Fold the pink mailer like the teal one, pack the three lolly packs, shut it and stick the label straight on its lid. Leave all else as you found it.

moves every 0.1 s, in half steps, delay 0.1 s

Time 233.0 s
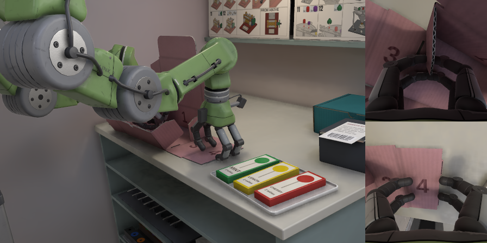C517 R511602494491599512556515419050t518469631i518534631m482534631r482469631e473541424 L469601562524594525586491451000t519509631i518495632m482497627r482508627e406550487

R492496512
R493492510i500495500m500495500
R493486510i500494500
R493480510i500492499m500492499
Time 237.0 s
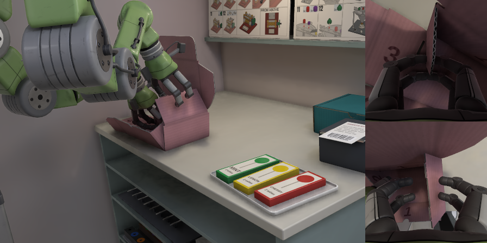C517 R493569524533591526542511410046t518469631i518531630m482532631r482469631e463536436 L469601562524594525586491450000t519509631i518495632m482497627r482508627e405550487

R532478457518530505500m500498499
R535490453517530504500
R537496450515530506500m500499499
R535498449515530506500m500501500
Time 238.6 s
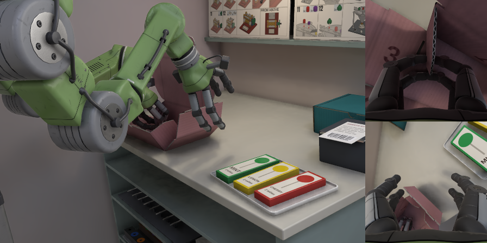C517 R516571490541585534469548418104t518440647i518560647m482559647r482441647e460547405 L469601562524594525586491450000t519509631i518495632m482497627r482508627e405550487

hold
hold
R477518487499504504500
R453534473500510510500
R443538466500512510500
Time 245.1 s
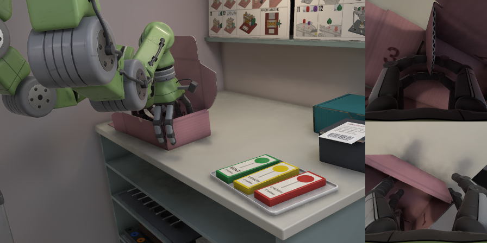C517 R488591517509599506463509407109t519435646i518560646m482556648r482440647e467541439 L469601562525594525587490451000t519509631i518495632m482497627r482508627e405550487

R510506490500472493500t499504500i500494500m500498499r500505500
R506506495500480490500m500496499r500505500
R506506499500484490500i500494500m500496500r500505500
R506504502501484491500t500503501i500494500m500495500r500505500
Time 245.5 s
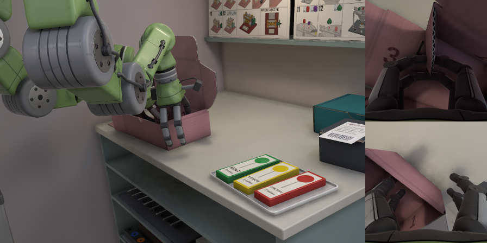C517 R490592516514599509483511402103t518436646i518555646m482554646r482445647e466542436 L469601562525594525587490451000t519509631i518495632m482497627r482508627e405550487

R506504502501484491500i500494500m500494500r500505500
R505506503502484489500i500494500m500495500r500505500
R507506505502484489500i500494500m500495500r500505500
R508504503501484491500i500494499m500495499r500505500
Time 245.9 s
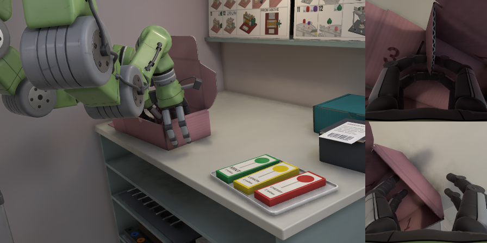C517 R492593517520597513497514401092t518439646i518547646m482548646r482451646e465543434 L469601562525594525587490451000t519509631i518495632m482497627r482508627e405550487

R509504504501482491500i500494497m500495498r500505499
R508504506501484491500i500494494m500495496r500505498
Ri500495493m500494493r500504497
R502502501499498497500i500496493m500495493r500500501
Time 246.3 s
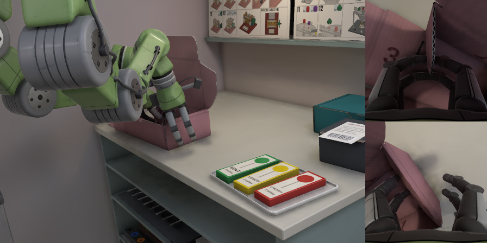C517 R494593517524596516509515401084t518439647i518539641m482540642r482456645e465544433 L469601562525594525587490451000t519509631i518495632m482497627r482508627e405550487

Ri500496493m500496493
Ri500496493m500496493
Ri500495494m500495493
Ri500495497m500495496
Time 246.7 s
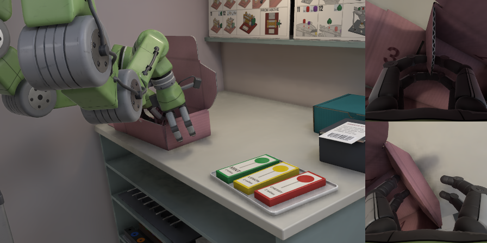C517 R494593517524596516509515401078t518439647i518533632m482533633r482455646e465544432 L469601562525594525587490451000t519509631i518495632m482497627r482508627e405550487

Ri500495499m500495498
Ri500495500m500496499
R502502501500498500500i500495500m500495500
R505502503501492496500i500495500m500495500
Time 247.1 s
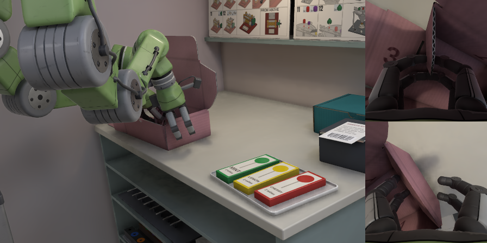C517 R494593517524596517509515402072t518440647i518528631m482529631r482455646e465544432 L469601562525594525587490451000t519509631i518495632m482497627r482508627e405550487

R507504505501486491500i500495500m500495500
R507506507501484488500i500495500m500495500
R509510508500486486500i500495500m500495500
R510510507500486486500i500495500m500495500
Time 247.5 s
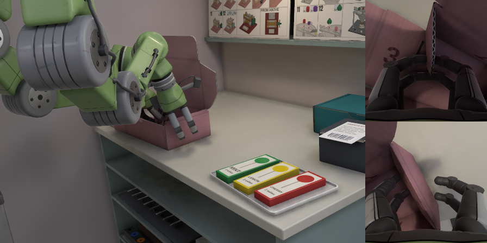C517 R496594519530593520521514403066t518439647i518521631m482522631r482455646e464545431 L469601562525594525587490451000t519509631i518495632m482497627r482508627e405550487

R510510507500484486500t500499500i500495500m500495500
R509510508501484484500i500495500m500495500
R509510508501484484500t500498500i500495500m500495500
R509510508500484486500t500498500i500495500m500495500
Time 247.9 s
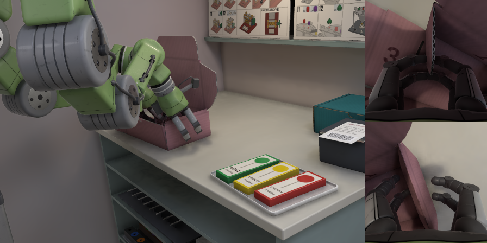C517 R498596520538589525535512407061t518438647i518515631m482516631r482454646e463547429 L469601562525594525587490451000t519509631i518495632m482497627r482508627e405550487

R509508508500486486500t500497500i500495500m500495500
R507504507500488486500t500497500i500495500m500495500
R503502507499490487500t500497500i500495500m500495500
R503500507499490487500t500497500i500495500m500495500
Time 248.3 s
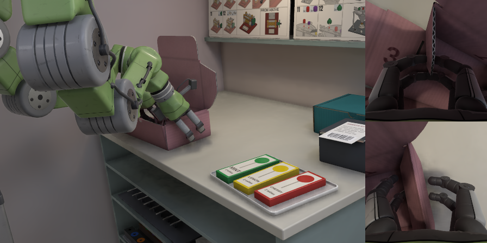C517 R499596522543586529543508410060t518434647i518510631m482511631r482454646e463548428 L469601562525594525587490451000t519509631i518495632m482497627r482508627e405550487

R503500507499490487500i500497499m500499499
R503502507499490487500t500509502i500493495m500492494r500515499
R504502508498490489500t500520503i500487490m500485489r500528496
R504502508496490488500t500526503i500483487m500480487r500537493
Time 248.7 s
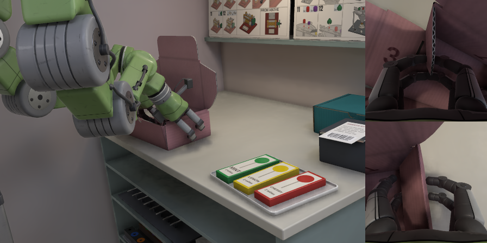C517 R500596523549581532552503414049t518441648i518506630m482509630r482456646e462548426 L469601562525594525587490451000t519509631i518495632m482497627r482508627e405550487

R504504508497490486500
R505504511496490485500t500513501i500482486m500481487
R505504511495490487500
Ri500481484
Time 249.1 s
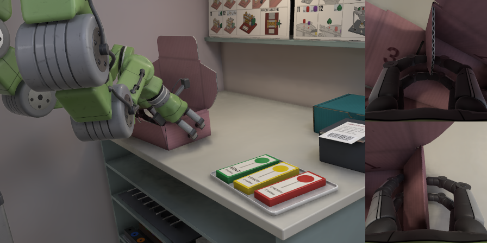C517 R500595523552577536557500418043t518448650i518507631m482508629r482460645e461549425 L469601562525594526587491451000t519509631i518495632m482497627r482508627e406550487

hold
Rm500482488
Rr500531495
hold
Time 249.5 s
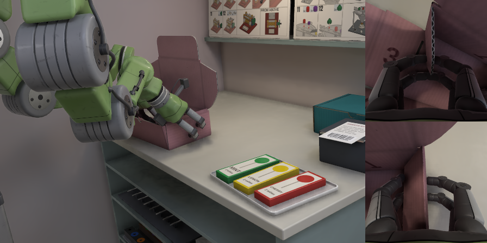C517 R500595523552577537558500418042t519449650i518507631m482508629r482460645e461549424 L469601562525594526587491451000t519509631i518495632m482497627r482508627e406550487

Rt500509500
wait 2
Rt500507500i500485489m500487492r500522498
Rt500502500i500495497m500496498r500507500
Rt500499500i500501500m500501500r500500501
Rt500499500i500501500m500501500r500499502
Rt500498500i500501499m500501499r500497502
Rt500497500i500501499m500501499r500495502
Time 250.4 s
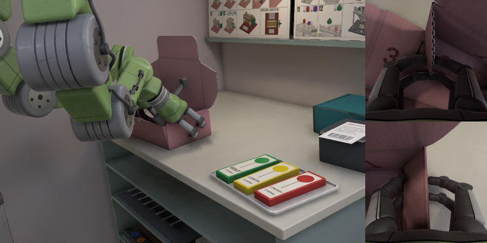C517 R500595524553577536558498419048t519447650i518510632m482511630r482461645e461549425 L469601562525594525587490451000t519509631i518495632m482497627r482508627e406550487

Rt500493500i500507499m500508500r500490503
R503508502497500498500t500487498i500520498m500522500r500481502
R503508502i500525500m500527506r500478501
R502510501t500495498i500522509m500523513r500477500
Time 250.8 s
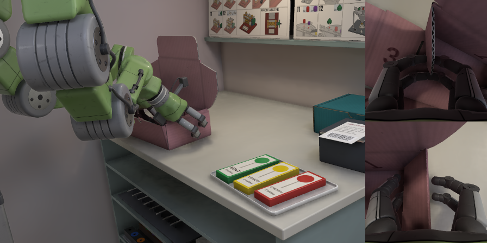C517 R501595524553576536559497419080t519434648i518531631m482533634r482449647e461549425 L469601562525594526587490451000t519509631i518495632m482497627r482508627e406550487

Rt500500498i500514514m500517514r500480498
Rt500503499i500515513m500514510r500485498
Rt500503499i500512507
Rt500503500r500503500
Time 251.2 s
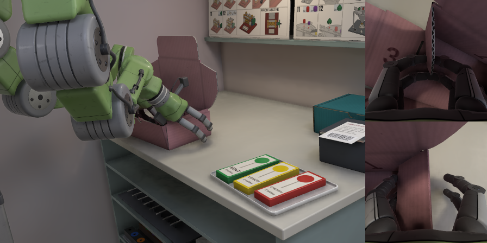C517 R501595524553576536559498419096t519436647i518548646m482550646r482437646e461549425 L469601562525594525587490451000t519509631i518495632m482497627r482508627e405550487

Rt500508501i500493500m500495501r500504501
Rt500520501i500477497m500480499r500518502
Rt500528500i500465494m500468496r500532502
Rt500531498i500467491m500467493r500538499
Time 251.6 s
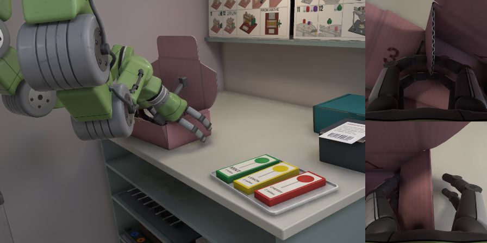C517 R500595525553576537559498419069t518444647i518529644m482533645r482444647e461549426 L469601562525594525587490451000t519509631i518495632m482498627r482508627e405550487

Rt500523499i500484496m500484497r500529500
R506512487497506501500t500516499i500501498m500501501r500512500
R502510489496508502500t500510495i500492484m500494483r500513492
R502510489496508502500t500512490i500494486m500496484r500512488
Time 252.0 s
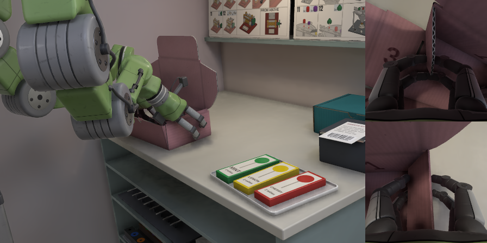C517 R500595524553577534556498417036t518462645i518513633m482514635r482466644e461549426 L469601562525594525587490451000t519509631i518495632m482498627r482509627e405550487

R501508491498508503500t500513484i500498492m500500489r500507490
R499500494499508504500t500510486i500501498m500505498r500501495
R498494496499510504500t500508491i500502501m500505501r500498499
R499494497499510504500m500504501r500498500
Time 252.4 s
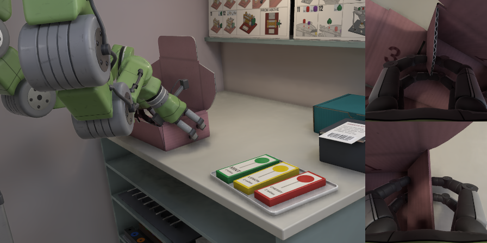C517 R500596523553579531552499415036t519464633i518515629m482518629r482467638e461548427 L469601561525594525586490450000t519509631i518495632m482498627r482509627e405550486

R501496496501508506500t500506497i500501500m500503501r500498500
R501496496501508506500t500506498i500502500r500499499
R501496496501510506500m500502500r500499499
R498496496503510507500
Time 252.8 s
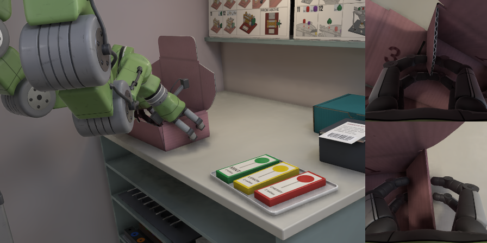C517 R499596523552580528546500411040t519461632i518517630m482521630r482464639e461548429 L469601561525594525586490450000t519509631i518495632m482498627r482509627e405550486

R498496496503508507500r500499499
hold
hold
R502498497501504503500t500507498
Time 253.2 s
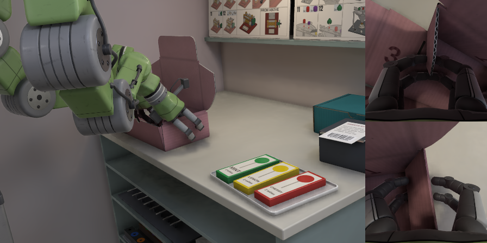C517 R499596523552581527545502410041t519461632i518517630m482522630r482464639e461548429 L469601561525594525586490450000t519509631i518495632m482498627r482509627e405550486

R499498494503508507500t500504499
R496498492505512511500t500500501r500499500
R494500491504516512500t500500501i500501500m500501500r500499502
R491500492503516514500t500500503i500502500m500502500r500499503
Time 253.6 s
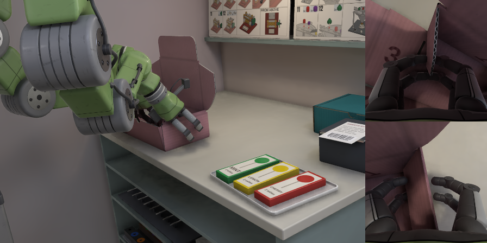C517 R498596521549583525536506407046t519456634i518518630m482522630r482461641e461547429 L469601561525594525586491450000t519509631i518495632m482498627r482509627e405550486

R490502493503516514500i500503500m500503500r500499503
R490502493504516512500t500501504i500504500m500504500r500498504
Rt500497510i500514503m500514509r500491504
Rt499500510i500520513m500517515r500487503
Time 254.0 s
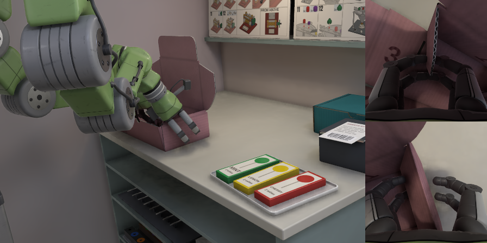C517 R496596520546586523528510405058t519453642i518527632m482532636r482454647e462547430 L469601561525594525586491450000t519509631i518495632m482498627r482509627e405550486

Rt499505507i500519515m500511512
Rt499509502i500512510m500507506r500497500
Rt499509499m500503502r500503499
Rt499508497r500505499
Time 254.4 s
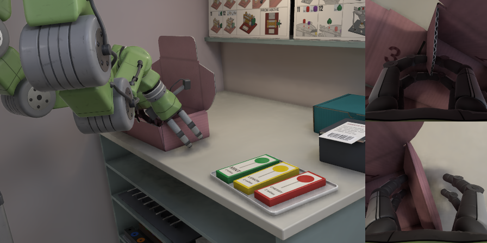C517 R496595520546586523528510405068t518458646i518543645m482542645r482449647e462547430 L469601561525594525586491450000t519509631i518495632m482498627r482509627e405550486

Rt500505498r500505499
R501504498498502503500r500505500
R499500497495506514500t500503500r500505499
R497496498491510523500t500503501
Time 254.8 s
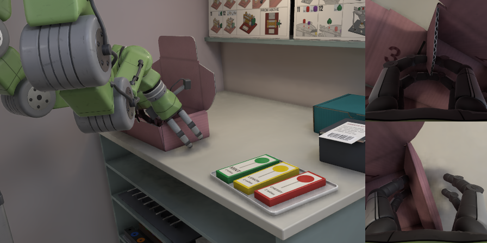C517 R495595520541589520525510404069t518458645i518543645m482543645r482456646e462546431 L469601561525594525586491450000t519509631i518495632m482498627r482509627e405550486

R497494498491510528500t500502501
R496492495491510528500
R498490492489506526500t500503501
R502486489486502527500t500503501
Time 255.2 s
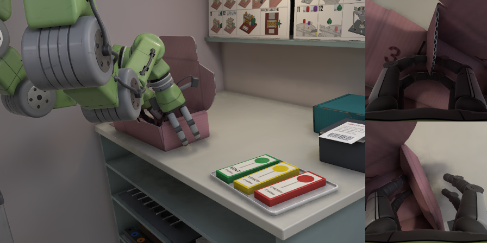C517 R494593518524596512519508402074t518453646i518543645m482543645r482457646e465543436 L469601561525594525586491450000t519509631i518495632m482498627r482509627e405550486

R503482488486498527500
R503482488487494525500t500504500i500497496m500497496r500502496
R505490493493492514500t500502500i500492489m500492489r500508489
R504496501497492505500t500502500i500488486m500488486r500511486
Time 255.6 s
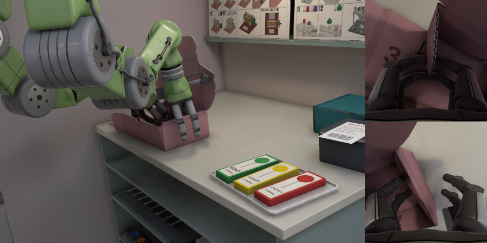C517 R495590516510599506523504403071t518450646i518536638m482536638r482464638e469539439 L469601561525594525586491450000t519509631i518495632m482498627r482509627e405550486

R504500505498492499500i500489490m500489490r500511490
R503502507499490497500t500503500i500490495m500490495r500498500
R503504507499490497500i500491499m500491499r500496504
R503504507499490497500t500509500i500498498m500498498r500507496
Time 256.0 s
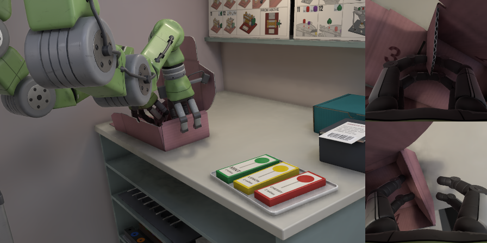C517 R495591517511599506530503405057t518451647i518524631m482524631r482465635e469539440 L469601561525594525586491450000t519509631i518495632m482498627r482509627e405550486

R504504508499490497500
R504504508499490497500
R504502508499490497500r500504499
R504502508499490497500
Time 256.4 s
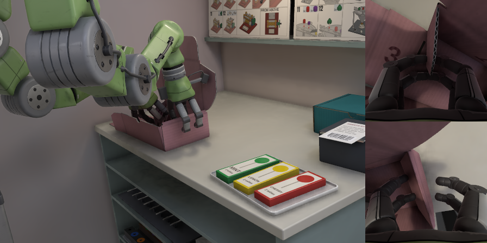C517 R496591519512599507537502407052t518458647i518525629m482526629r482471630e469539441 L469601561525594525586490450000t519509631i518495632m482498627r482509627e405550486

R505504506499490497500r500502500
R505504506499490497500
R504504508499490497500r500502499
R504506508499490497500
